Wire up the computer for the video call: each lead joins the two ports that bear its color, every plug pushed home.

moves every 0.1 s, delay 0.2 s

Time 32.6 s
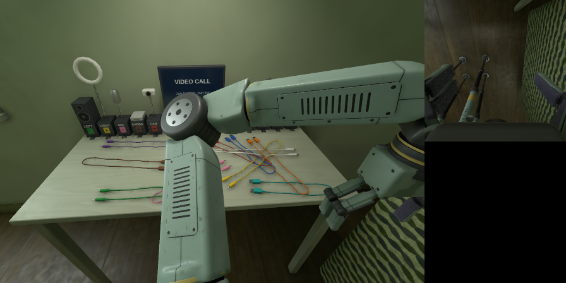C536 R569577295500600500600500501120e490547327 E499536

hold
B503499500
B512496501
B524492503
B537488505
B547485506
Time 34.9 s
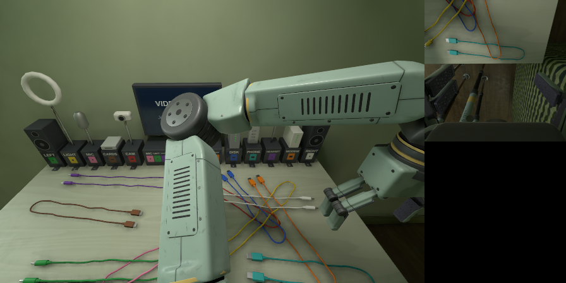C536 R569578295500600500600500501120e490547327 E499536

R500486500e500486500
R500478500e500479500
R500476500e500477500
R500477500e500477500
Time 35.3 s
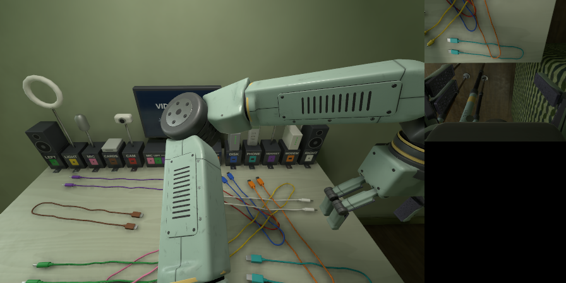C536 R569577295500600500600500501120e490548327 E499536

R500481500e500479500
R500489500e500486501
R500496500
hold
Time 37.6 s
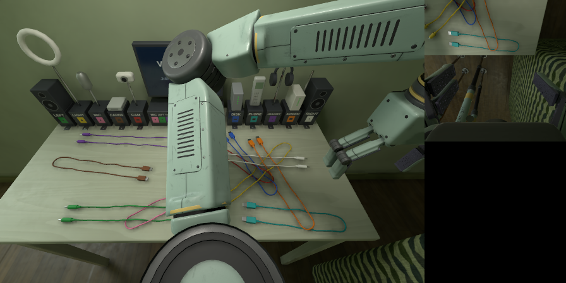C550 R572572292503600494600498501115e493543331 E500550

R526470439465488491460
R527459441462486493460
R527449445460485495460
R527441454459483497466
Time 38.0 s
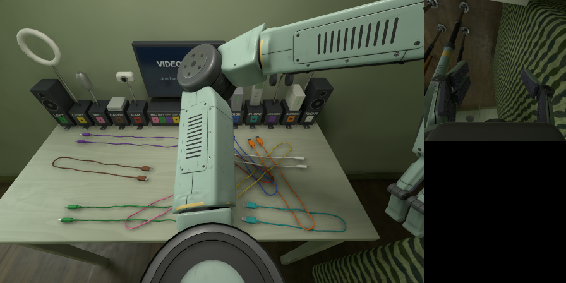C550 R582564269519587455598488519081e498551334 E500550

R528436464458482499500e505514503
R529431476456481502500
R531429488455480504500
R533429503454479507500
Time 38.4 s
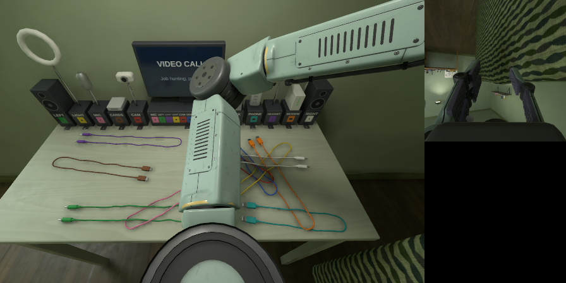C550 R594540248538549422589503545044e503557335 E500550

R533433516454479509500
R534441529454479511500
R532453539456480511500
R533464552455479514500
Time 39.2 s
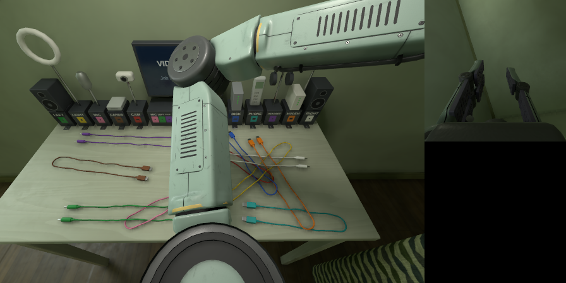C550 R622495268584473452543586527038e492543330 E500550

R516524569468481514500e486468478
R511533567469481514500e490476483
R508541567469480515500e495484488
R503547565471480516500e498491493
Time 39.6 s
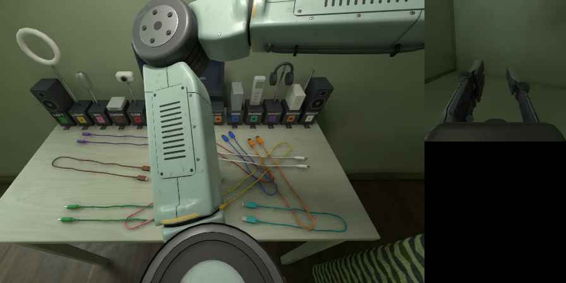C550 R631500298597478491521597487038e485529322 E500550

R498552563471481516500e500498499
R492556558472481515500e502512509
R487560555473481515500e506531521
R483561547475482516500e510548528
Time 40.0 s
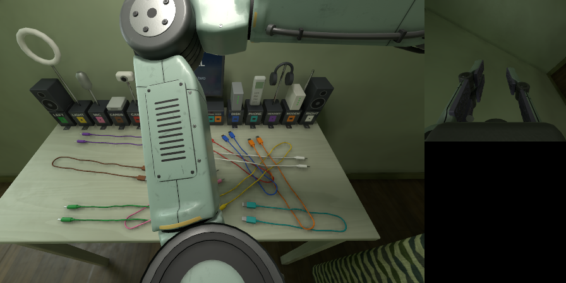C550 R633519325597502523509586451038e484526320 E500550

R479563542475482517500e513553527
R475564536475482516500e508536516
R472562531476482515500e502512505
R465564528476481517500
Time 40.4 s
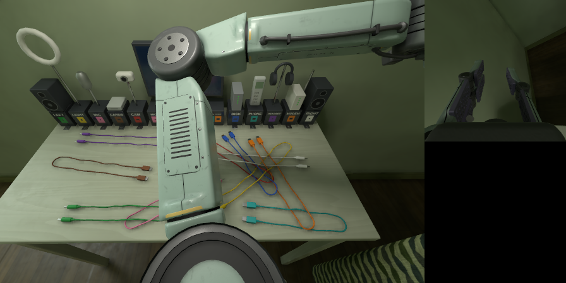C550 R626544346584536540509564423038e487544330 E500550

R460566524476481518500
R457564518476481519500e499504501
R457558511477482518500e500503501
R453556505477482519500e499504501
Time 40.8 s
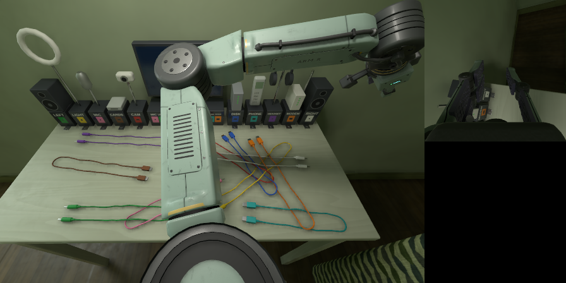C550 R612572358560568541520537409038e486549332 E500550

R450555502477482520500e499507502
R448552499477482520500e499508502
R446551497478482520500e499511503
R452550505482484517500e498516504
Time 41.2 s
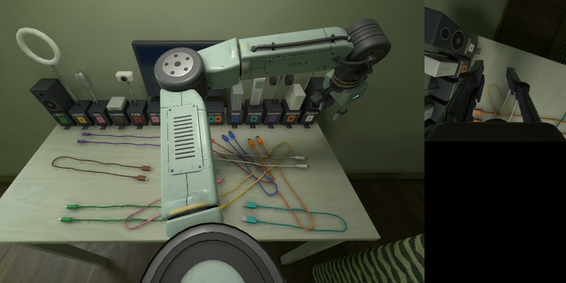C550 R592596361530592526538513408038e485551333 E500550

R463549517487486512500e499521505
R476538518493490507500e500517504
R485525512496494504500e499511502
R493510506499497502500
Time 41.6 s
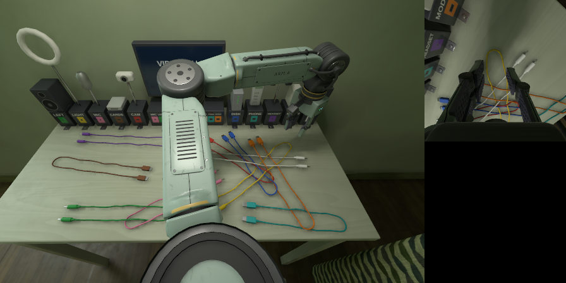C550 R573617363504600503557501418038e484558334 E500550

R497504502
hold
hold
R498504498500500500476
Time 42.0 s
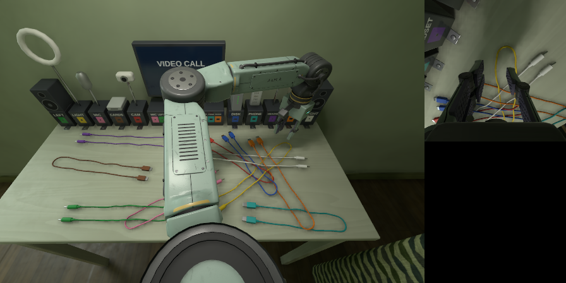C550 R568624366500600500562500421038e484561335 E500550

R495511495
R491521492
R490526491
R493525494
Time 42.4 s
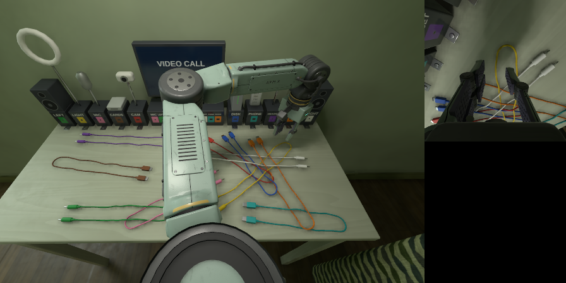C550 R567626365499600500562500421032e482562335 E500550

R498517498e497506500
R499509500
R500503500
hold
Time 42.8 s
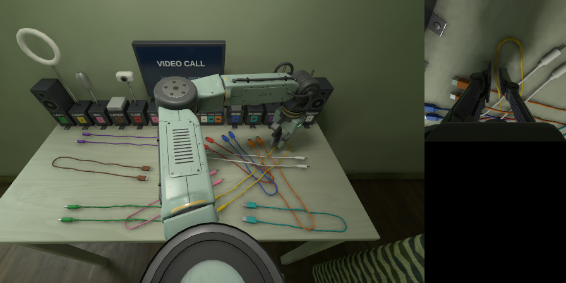C550 R564636363499600500562500421014e479567335 E500550

hold
R500500500
R500502500
R500503500
R500503500
R500503500
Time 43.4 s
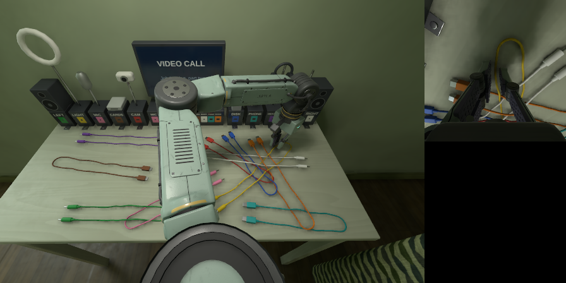C550 R564637363499600500562500421014e479567335 E500550

R500503500
R500503500
R500503500
R500503500
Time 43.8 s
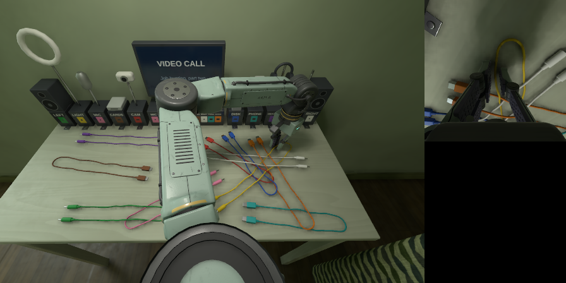C550 R564638363500600500562500421014e479568335 E500550

R500503500
R500500500
hold
hold
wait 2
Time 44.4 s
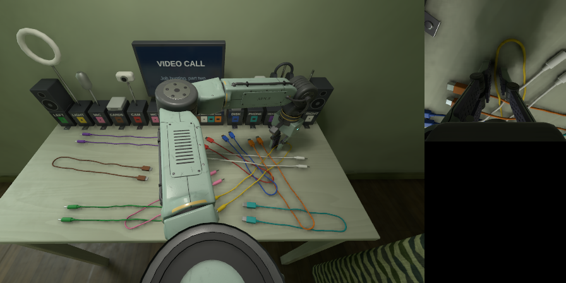C550 R565639363500600500562500421014e479569335 E500550

hold
R499501500500500499493
R499501500501500499486
hold
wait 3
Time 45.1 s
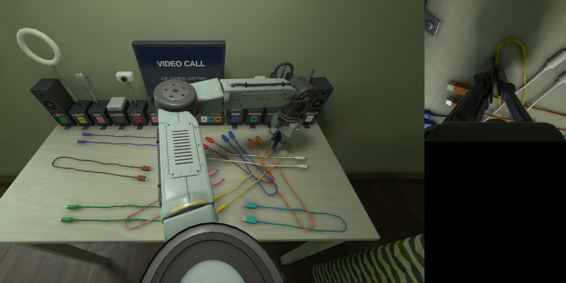C550 R564639363500600501562500421003e478569335 E500550

hold
R500492500
R499482498
R494467491
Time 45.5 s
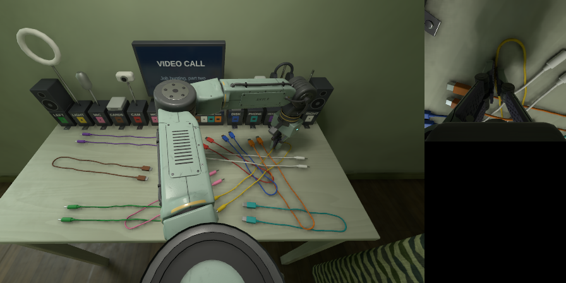C550 R564639363500600501562500421002e478569335 E500550

R488455483e485475492
R481451472e478471488
R476450463e472471484
R475447462e473471482
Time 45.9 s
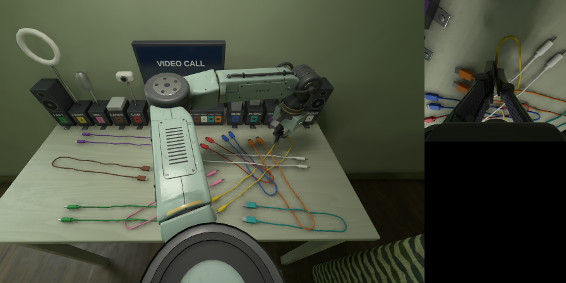C550 R562626359501600501562501421002e475562333 E500550

R477443466e477471481
R483439474e486471483
R488434481498500499500e492472484
R493432490499500495500e491477485
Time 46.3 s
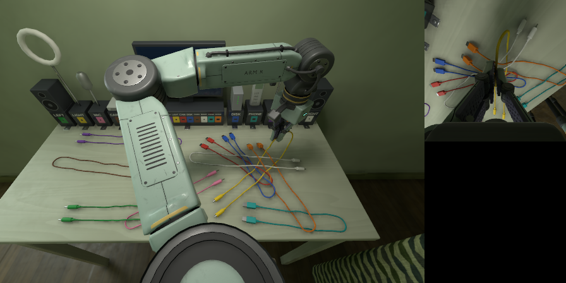C550 R552604344501600502562501421002e463550325 E500550

R496429496501500490500e488483485
R497429498503500484500e484490485
R497429499504500481500e481495485
R497429500504500479500e482498487
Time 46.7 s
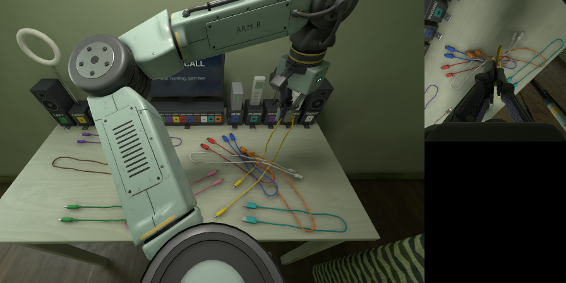C550 R548576339508600502562497421002e458540318 E500550

R497430500504500478500e484501490
R497431500505500477500e486504492
R496430500505500476500e488504493
R497431500505501475500e491504495
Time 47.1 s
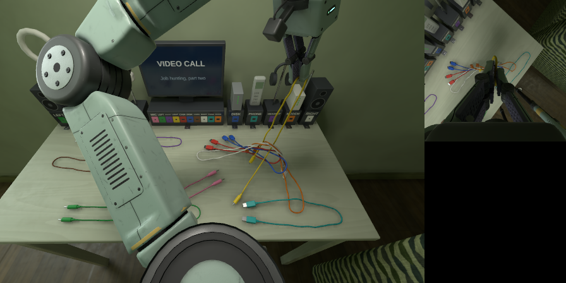C550 R547546338537593508559484421002e451538313 E500550

R497433500505500475500e493504497
R498438500505500477500e496503498
R498443499504500479500e498502499
R499459499503500485500e499502500
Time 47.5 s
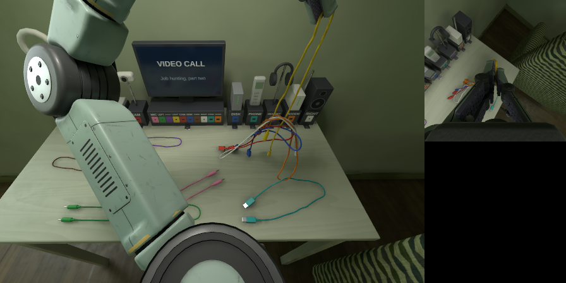C550 R545517338566574514550471419002e448539310 E500550

R499473500502500490500e500502501
R500488501501500495500e499503501
R500498501501500498500e499502500
hold
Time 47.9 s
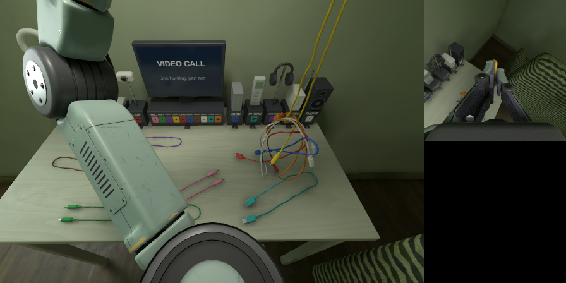C550 R545498338581556517543464417002e447539310 E500550

hold
hold
hold
hold
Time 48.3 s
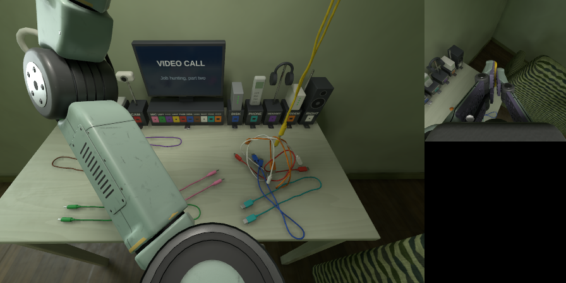C550 R545497338582554518542464417002e447540310 E500550

hold
hold
hold
hold
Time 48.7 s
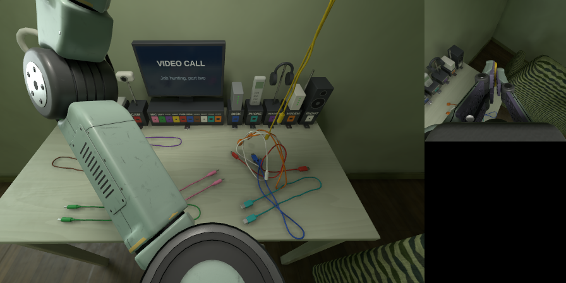C550 R545497338582554518542464417002e447539310 E500550

hold
hold
hold
hold
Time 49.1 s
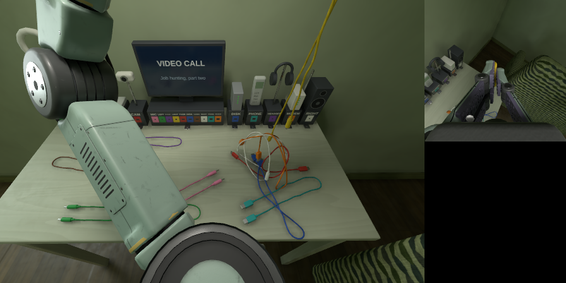C550 R545497338582554518542464417002e447539310 E500550

hold
hold
hold
hold
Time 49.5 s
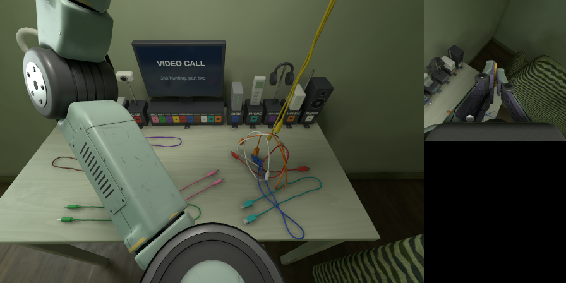C550 R545498338582554518542464417002e447539310 E500550

hold
hold
hold
hold
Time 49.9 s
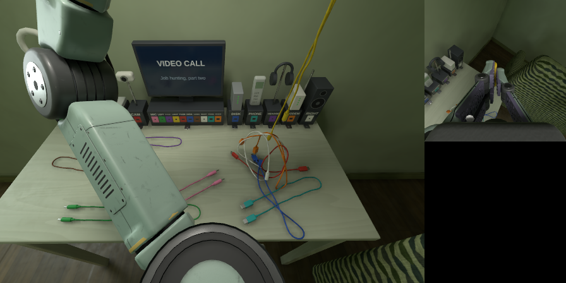C550 R545498338582554518542464417002e447539310 E500550

hold
hold
hold
hold
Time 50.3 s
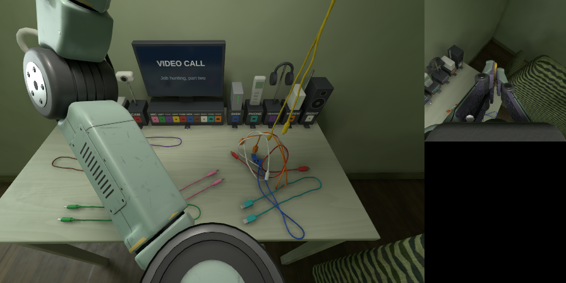C550 R545498338582554518542464417002e447539310 E500550

hold
hold
hold
hold
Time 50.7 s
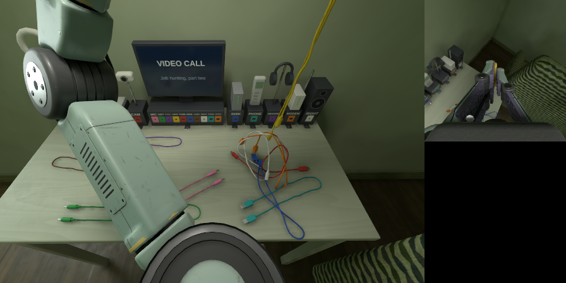C550 R545498338582554518542464417002e447539310 E500550

hold
hold
hold
hold
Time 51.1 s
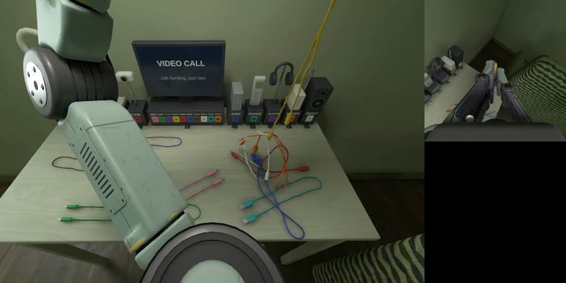C550 R545498338582554518542464417002e447539310 E500550

hold
hold
hold
hold
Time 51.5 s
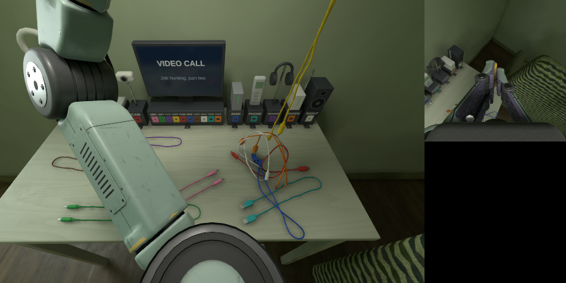C550 R545498338582554518542464417002e447539310 E500550

hold
hold
hold
hold
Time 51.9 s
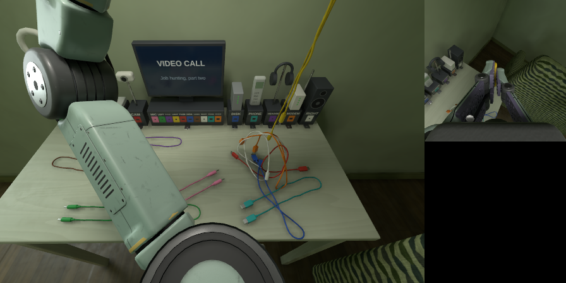C550 R545498338582554518542464417002e447539310 E500550

hold
hold
hold
hold
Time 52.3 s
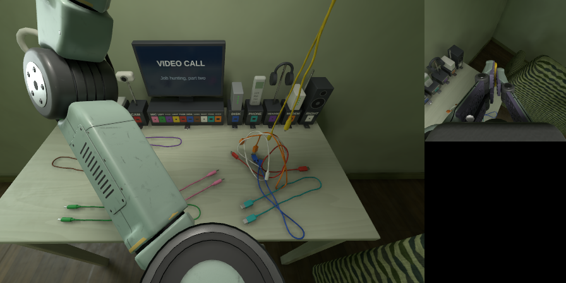C550 R545498338582554518542464417002e447539310 E500550

hold
hold
hold
hold
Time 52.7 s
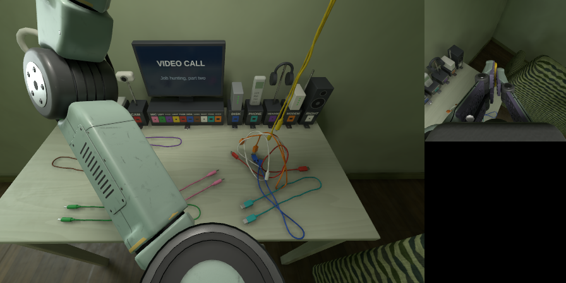C550 R545498338582554518542464417002e447539310 E500550

hold
hold
hold
hold
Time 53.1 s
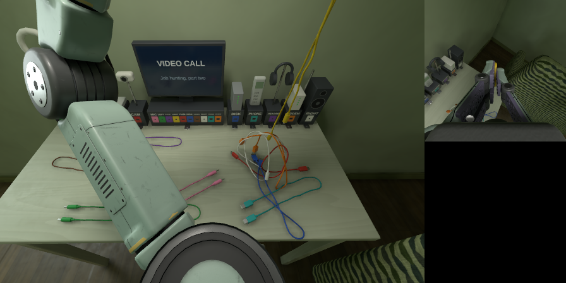C550 R545498338582554518542464417002e447539310 E500550

hold
hold
hold
hold
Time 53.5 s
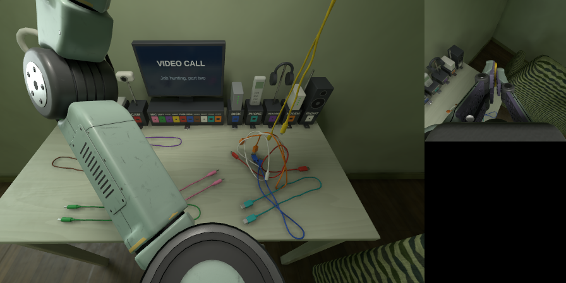C550 R545498338582554518542464417002e447539310 E500550

hold
hold
hold
hold
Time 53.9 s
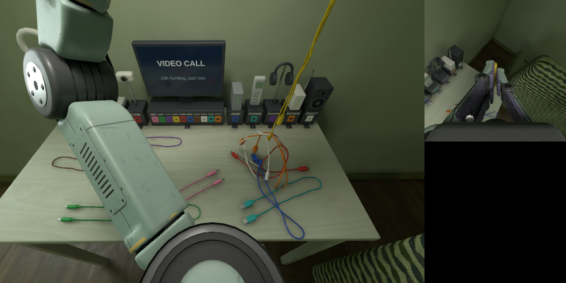C550 R545498338582554518542464417002e447539310 E500550

hold
hold
hold
hold
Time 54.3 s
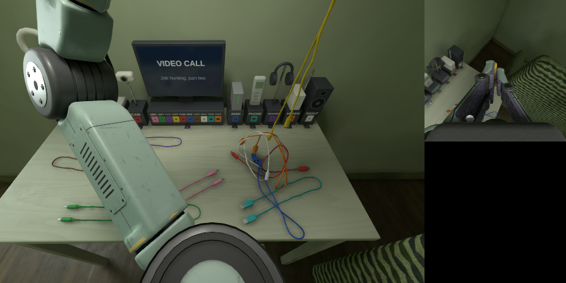C550 R545497338582554518542464417002e447539310 E500550

hold
hold
hold
hold
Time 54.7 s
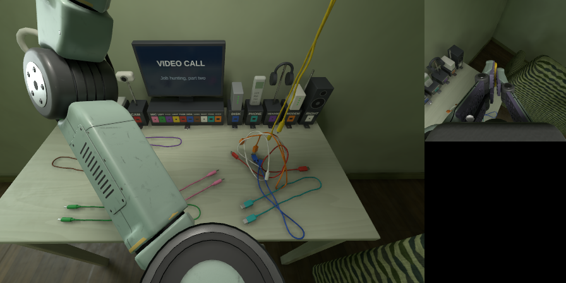C550 R545498338582554518542464417002e447539310 E500550

hold
hold
hold
hold
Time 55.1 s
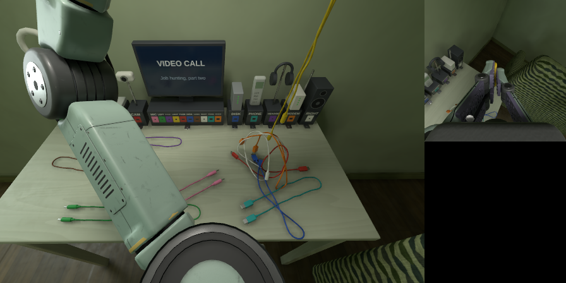C550 R545498338582554518542464417002e447539310 E500550

hold
hold
hold
hold
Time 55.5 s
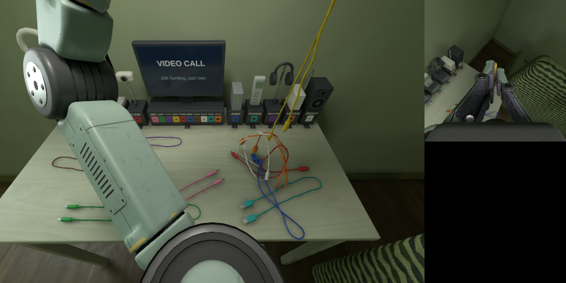C550 R545498338582554518542464417002e447539310 E500550

hold
hold
hold
hold
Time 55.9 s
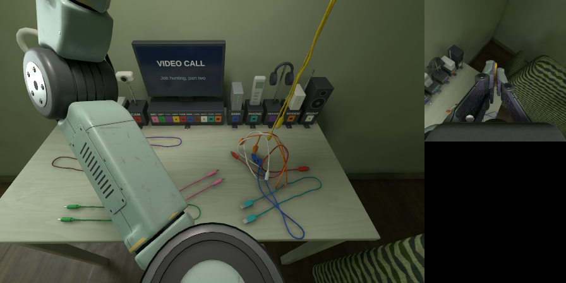C550 R545497338582554518542464417002e447539310 E500550

hold
hold
hold
hold
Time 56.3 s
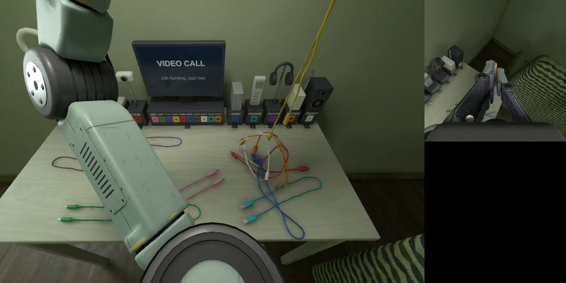C550 R545498338582554518542464417002e447539310 E500550

hold
hold
hold
hold
